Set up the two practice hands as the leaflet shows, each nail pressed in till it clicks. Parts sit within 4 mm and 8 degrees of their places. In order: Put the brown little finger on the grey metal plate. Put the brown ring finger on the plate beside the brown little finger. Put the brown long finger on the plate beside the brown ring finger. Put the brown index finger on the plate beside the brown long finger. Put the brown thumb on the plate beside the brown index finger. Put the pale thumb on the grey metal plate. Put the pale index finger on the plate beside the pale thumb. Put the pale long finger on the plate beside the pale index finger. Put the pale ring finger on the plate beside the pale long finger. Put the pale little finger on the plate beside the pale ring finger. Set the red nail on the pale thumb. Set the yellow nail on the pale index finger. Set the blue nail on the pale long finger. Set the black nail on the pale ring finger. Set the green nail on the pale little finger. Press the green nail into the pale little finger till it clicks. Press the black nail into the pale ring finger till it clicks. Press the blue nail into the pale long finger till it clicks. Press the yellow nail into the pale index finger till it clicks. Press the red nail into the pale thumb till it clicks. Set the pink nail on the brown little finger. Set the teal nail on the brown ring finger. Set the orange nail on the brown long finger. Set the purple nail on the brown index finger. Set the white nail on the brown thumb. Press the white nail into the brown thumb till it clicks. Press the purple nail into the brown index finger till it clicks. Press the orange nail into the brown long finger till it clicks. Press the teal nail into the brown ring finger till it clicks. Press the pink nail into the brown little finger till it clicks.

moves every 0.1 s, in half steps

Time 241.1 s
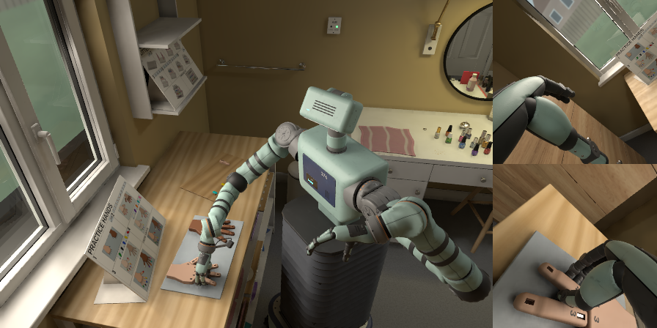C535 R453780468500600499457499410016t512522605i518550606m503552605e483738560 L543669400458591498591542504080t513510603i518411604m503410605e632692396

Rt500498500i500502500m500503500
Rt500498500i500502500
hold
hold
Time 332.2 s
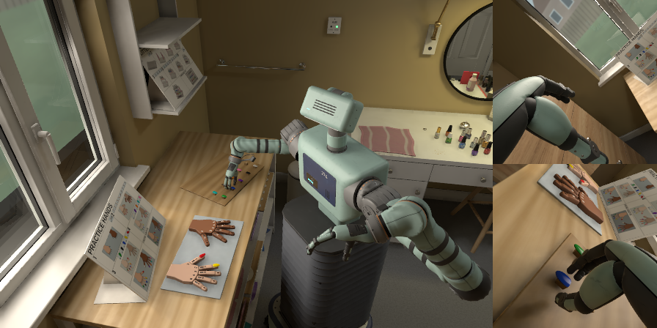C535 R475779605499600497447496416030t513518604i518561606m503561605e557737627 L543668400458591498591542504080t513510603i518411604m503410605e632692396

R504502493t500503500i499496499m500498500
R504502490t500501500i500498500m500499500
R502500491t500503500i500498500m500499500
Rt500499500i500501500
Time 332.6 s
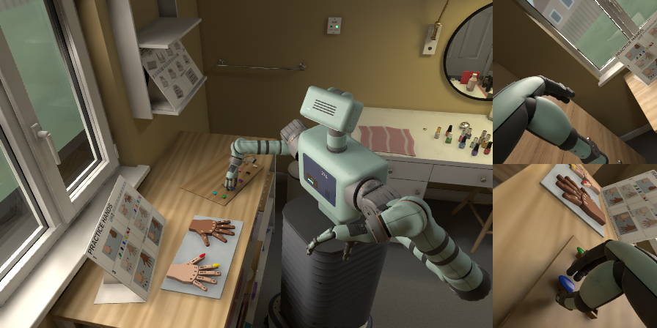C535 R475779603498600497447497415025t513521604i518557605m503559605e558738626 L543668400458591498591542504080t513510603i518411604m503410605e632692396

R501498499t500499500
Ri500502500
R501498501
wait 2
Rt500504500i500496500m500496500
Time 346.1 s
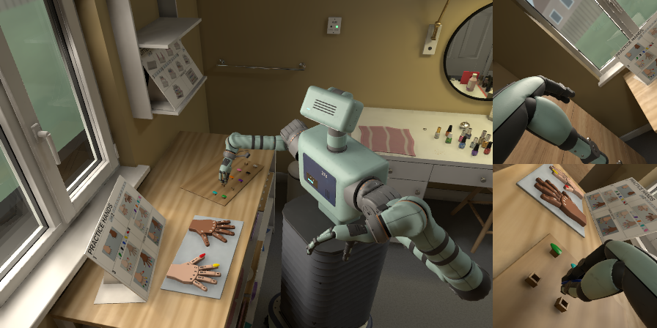C535 R465773608493599488447486416000t512533605i518542605m504542605e551735630 L543668400458591498591542504080t513510603i518411604m503410605e632692396

R451500529489500509500e454516491
R449502530489500509500
R449506527492502506500
R452508524495502503500
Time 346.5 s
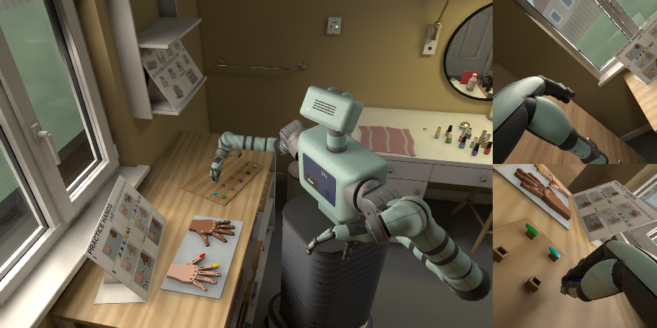C535 R453775613488597480448476418000t512533605i518542605m504542605e540737628 L543668400458591498591542504080t513510603i518411604m503410605e632692396

R462514522497500503500
R471520517
R484522510
R495516503
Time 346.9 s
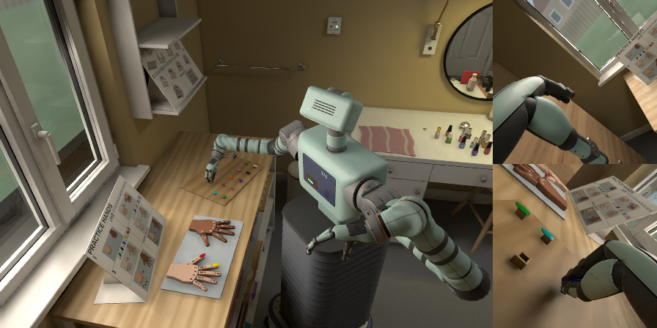C535 R448780617488597479448475418000t512533605i518542605m504542605e532738626 L543668400458591498591542504080t513510603i518411604m503410605e632692396

R500508500
hold
hold
R501498501
Rt502504498i500498499
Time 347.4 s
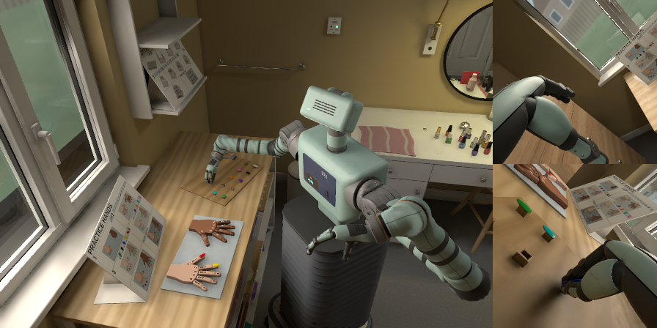C535 R448780616487597479448476418000t512533605i518542605m504542605e532739626 L543668400458591498591542504080t513510603i518411604m503410605e632692396

Rt500501500i500499500
Rt500499500i500501500m500501500
Rt500498500i500502501m500502500
R501500501t500498500i500503501m500503500
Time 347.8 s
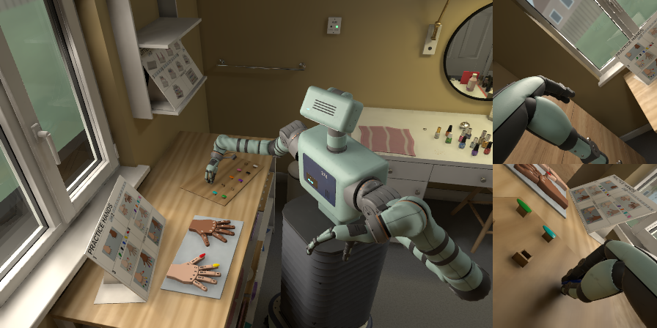C535 R448780616487597479448476418000t512532605i518542605m504543605e532739626 L543668400458591498591542504080t513510603i518411604m503410605e632692396

Rt500497500i500504501m500503500
Rt501493500i500508500m500506500
Rt501490500i500512500m500507500
Rt501489500i500510500
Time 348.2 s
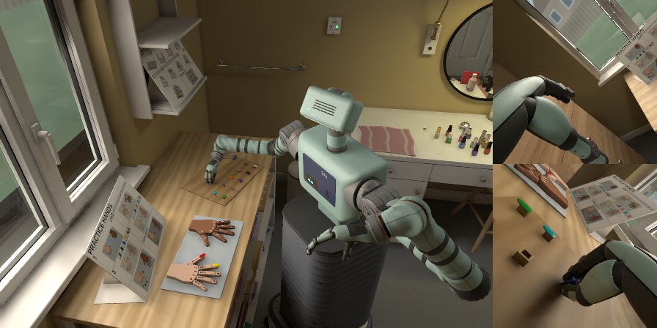C535 R448780617487597479448476418006t512530604i518549606m504549605e532739626 L543668400458591498591542504080t513510603i518411604m503410605e632692396

Rt501490501i500503500
Rt500491501i500499499
hold
Rt500493502
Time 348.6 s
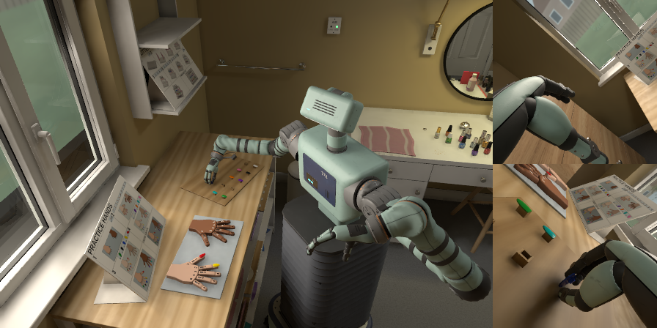C535 R448780616487597479448476418014t513525603i518552605m504552605e532739626 L543669400458591498591542504080t513510603i518411604m503410605e632692396

hold
hold
hold
Rt500488501i500505500m500505500
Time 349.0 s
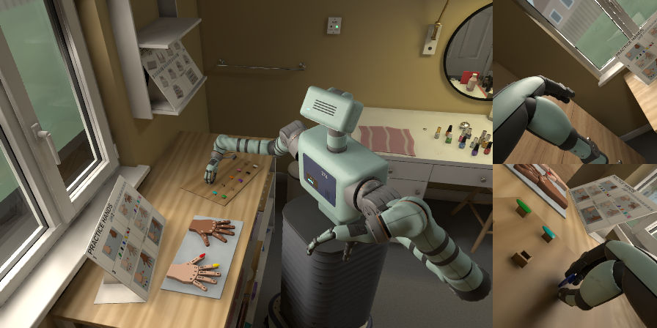C535 R448780616487597479448476418015t513525604i518552605m504552605e532739626 L543669400458591498591542504080t513510603i518411604m503410605e632692396

R503502503501500499500t500483500i500508500m500509500
R503502503503500497500t500482500
R503502503t500483500
R503502503503500500500
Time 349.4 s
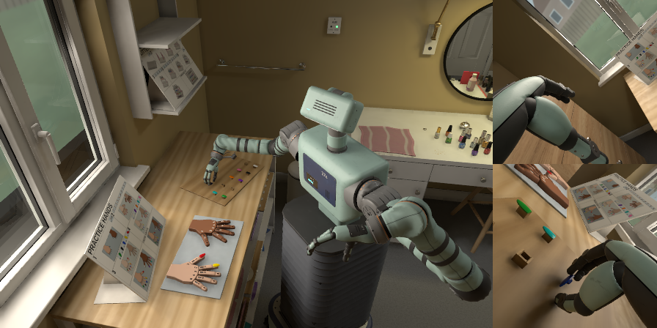C535 R448780616489597481448477418031t513516603i518560605m504560605e532738626 L543669400458591498591542504080t513510603i518411604m503410605e632692396

R503504503504500498500t500488501
R504504504t499490501
R503504505501500499500t499491501
R503504505501500499500t499492501
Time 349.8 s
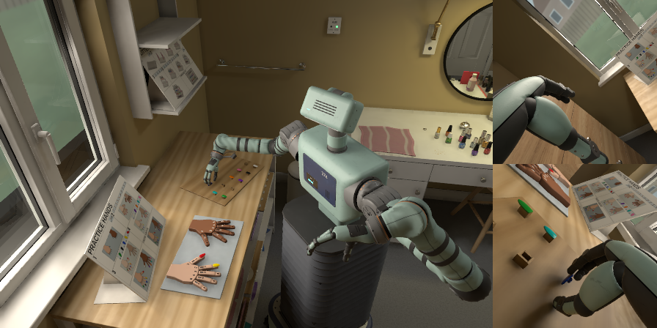C535 R448780617490598483447480417035t513513604i518560605m504561605e532737627 L543669400458591498591542504080t513510603i518411604m503410605e632692396

R504504504503500497500t499493501
hold
R503504505503500500500t500494501
R503504505503500500500t500494501
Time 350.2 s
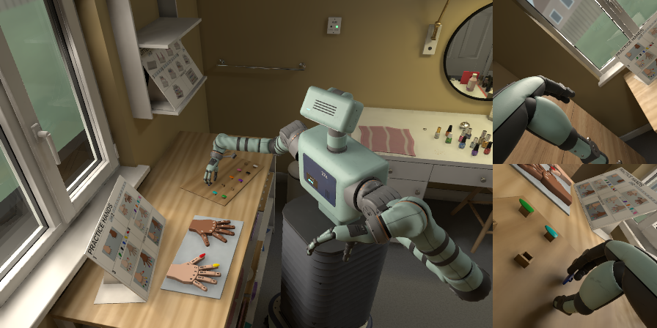C535 R449780617491599485447483417034t513514605i518560605m504561605e532737627 L543669400458591498591542504080t513510603i518411604m503410605e632692396

R503502503501500499500
R503502503501500499500t500494500
R504504504503500497500t500495500
Rt500496500
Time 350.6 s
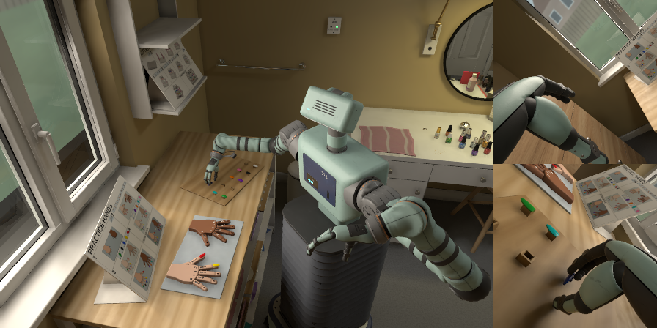C535 R449780617493599487446485417034t512514605i518560605m504561605e532736628 L543669400458591498591542504080t513510603i518411604m503410605e632692396

R503502503503500500500t500497500
R503502503503500500500
R503500503501500499500t500498500
R503500503503500497500m500499501
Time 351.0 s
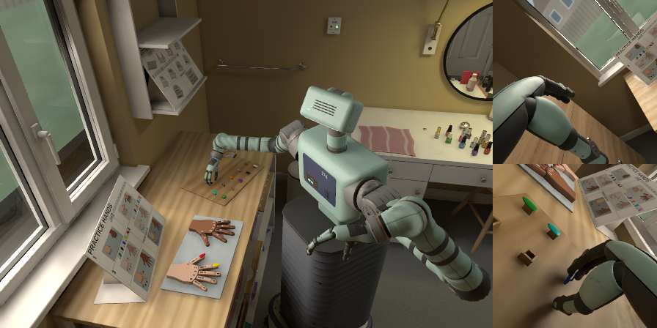C535 R449780618493599489446487417036t512513605i518560605m504562605e533736628 L543669400458591498591542504080t513510603i518411604m503410605e632692396

Rt501500500
R504500501501500499500t500504499
R504500501504500498500t500506499
Rm500498500
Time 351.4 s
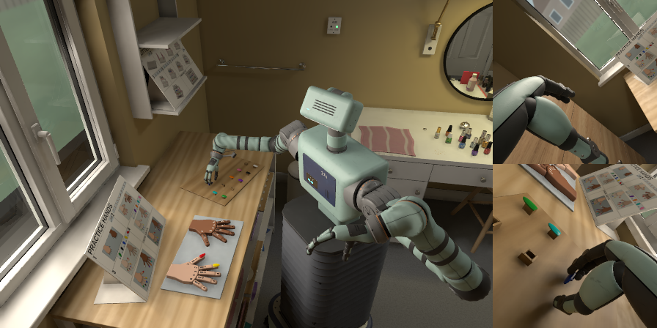C535 R449780618494599491446490416033t513515604i518560605m503562606e533735629 L543668400458591498591542504080t513510603i518411604m503410605e632692396

R506502502503498497500
R506502502504498496500
hold
R503498503504500498500
